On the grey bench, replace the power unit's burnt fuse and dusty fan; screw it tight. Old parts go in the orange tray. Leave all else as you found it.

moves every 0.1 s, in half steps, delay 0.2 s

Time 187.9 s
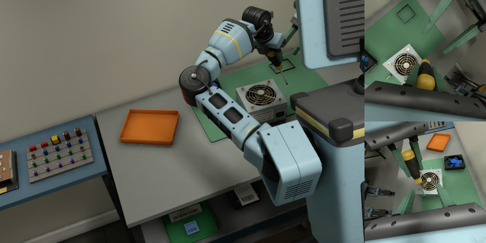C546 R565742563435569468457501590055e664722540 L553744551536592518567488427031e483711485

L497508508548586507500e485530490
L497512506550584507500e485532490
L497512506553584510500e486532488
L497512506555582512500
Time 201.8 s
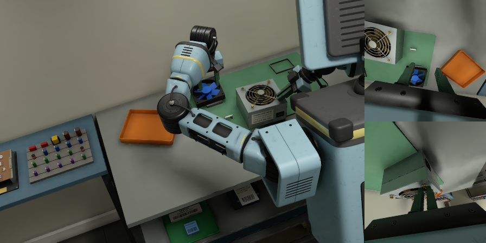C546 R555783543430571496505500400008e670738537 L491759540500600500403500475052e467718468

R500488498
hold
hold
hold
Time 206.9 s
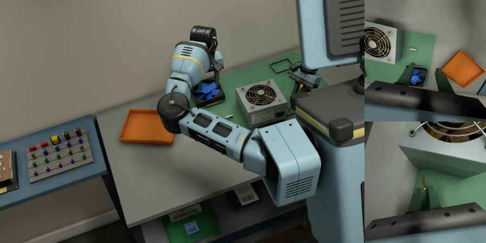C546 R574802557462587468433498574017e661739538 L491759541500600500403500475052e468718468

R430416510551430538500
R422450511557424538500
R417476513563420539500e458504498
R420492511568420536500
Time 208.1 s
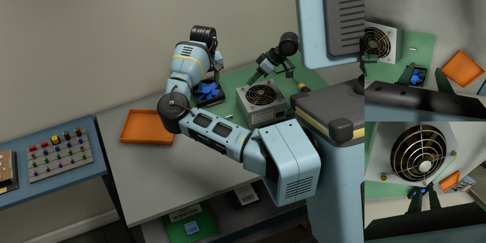C546 R528777563433574501472476407017e637735536 L491759540500600500403500475052e468718468

hold
R500502500
hold
R500500498500500500500
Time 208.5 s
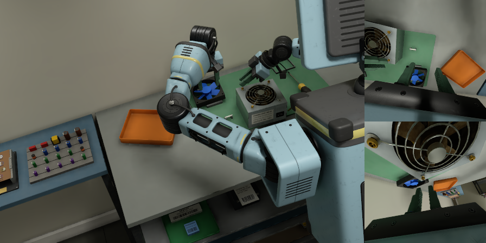C546 R522777563430571506491500400017e633735535 L491759540500600500403500475052e468718468

hold
R500500500
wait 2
R500516500
R502530502
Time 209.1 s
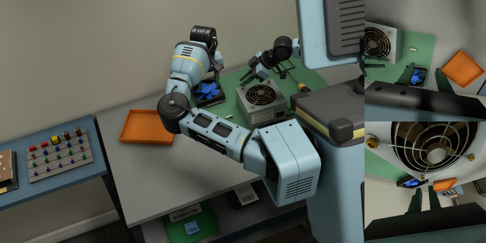C546 R522777563430571506491500400017e633735535 L491759540500600500403500475052e467718468

R502530502
R502520500
R500512500
hold
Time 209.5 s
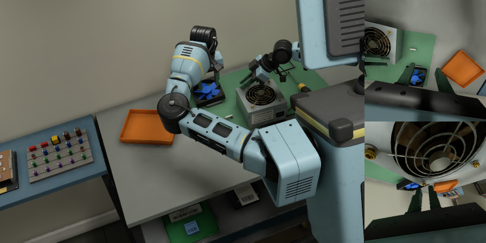C546 R522782563430571506491500400017e633738535 L491759540500600500403500475052e467718468

R500500500
hold
R500500500500500500491
hold
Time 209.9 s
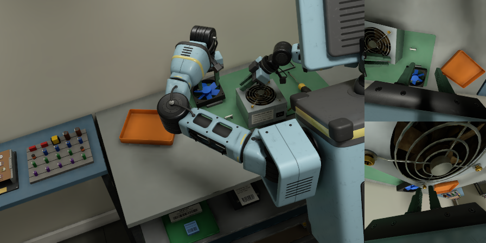C546 R522783563430571506491500400017e633739534 L491759540500600500403500475052e467718468

hold
R500500500500500500497
hold
hold
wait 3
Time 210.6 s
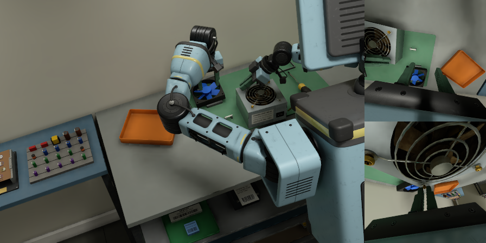C546 R522783563430571506491500400008e633739534 L491759540500600500403500475052e467718468

hold
R500500498500486500500
R500498498500472500500
R498498498500468500500
R498498498500470502500
R499494496500482502500
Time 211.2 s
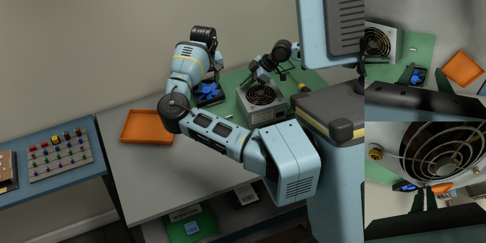C546 R522783563430571495507500400008e630740533 L491759540500600500403500475052e468718468

R498488498500494500500
hold
hold
hold
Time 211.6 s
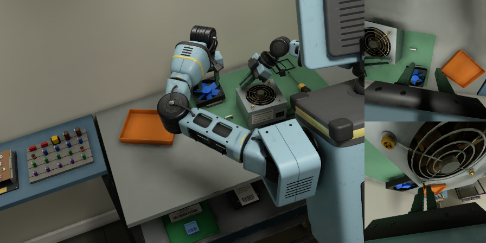C546 R522781563430571489515500401008e628741532 L491759540500600500403500475052e468718468

R502476502500516500500
R504452503498534500500e533460521
R514448504486546496500
R526462504471552494500
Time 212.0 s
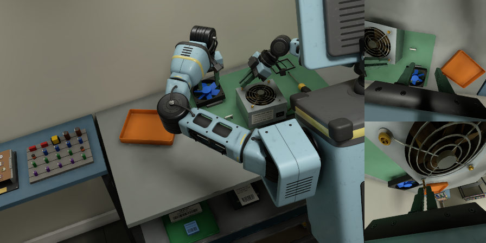C546 R522776563429571497503499400008e632736534 L491759541500600500403500475052e468718468

R544482506447560492500
R560498506429566490500
R568504506423570487500e545490510
R568506504423572485500e541486510
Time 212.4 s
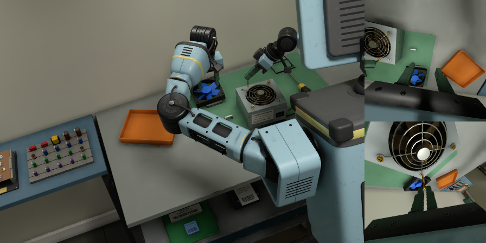C546 R531771564434575500460466415008e640731537 L491759540500600500403500475052e468718468

R568506502426574481500
R569508500428576480500
R569506500431576476500
R571506500433576474500
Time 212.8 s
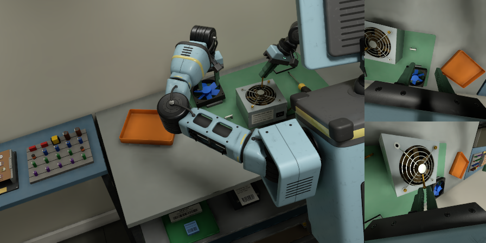C546 R544773565441580492426442468008e647729539 L491759540500600500403500475052e468718468

R571506498435580473500e538482505
R571512498438580469500e536482503
R567532497442578468500e532496501
R561558495448572468500e529512498
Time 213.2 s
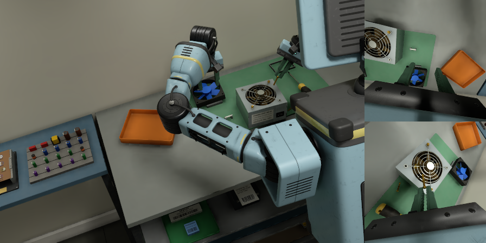C546 R560774564449584483419460542008e656727540 L491759540500600500403500475052e468718468

R543588496463550477500e515534496
R524604499480530487500e501546496
R512600498489516492500e495548495
R506576499495508495500e493538493
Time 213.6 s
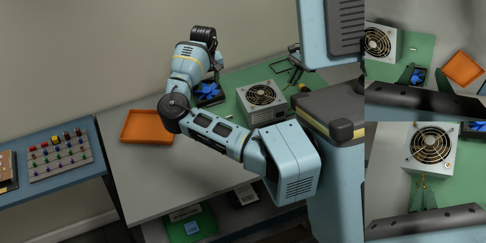C546 R572792563456586475445497583008e661732539 L491759540500600500403500475052e468718468

R504554501498504498500e493526495
R502534500500502500500
R500526500
R498524500
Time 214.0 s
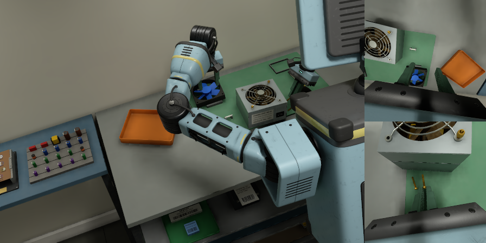C546 R573804563457587474448500586008e660738538 L491759540500600500403500475052e468718468

R500514500
R500504500
hold
hold
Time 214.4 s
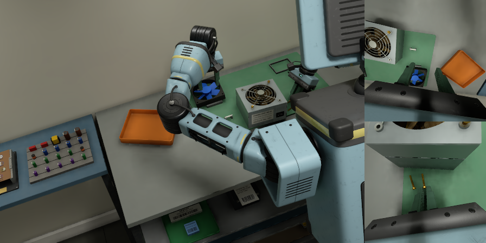C546 R573808563457587475449500586008e659741538 L491759540500600500403500475052e468718468

hold
R500502500500500500509
hold
hold
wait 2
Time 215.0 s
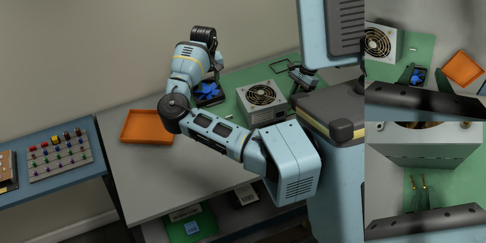C546 R573808563457587475449500586017e659741538 L491759540500600500403500475052e468718468

hold
hold
hold
R497474504502498500500
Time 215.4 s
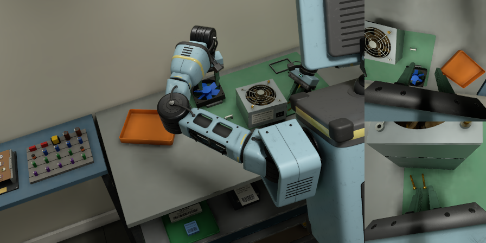C546 R573808563457587474449500586017e659741538 L491759540500600500403500475052e468718468

R495446503507490505500
R485424508522466515500
R477422509539442526500e507468505
R468420512552428532500
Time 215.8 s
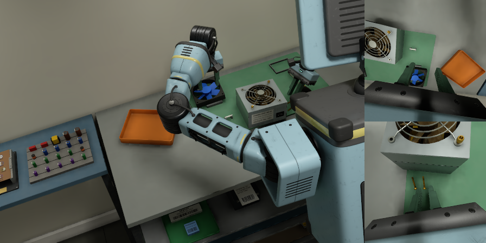C546 R572800564456586476443494582017e660738538 L491759541500600500403500475052e467718468

R466428513560420533503
R466444513564418531500
R464462511566420530500e498496500
R464478509569420526500
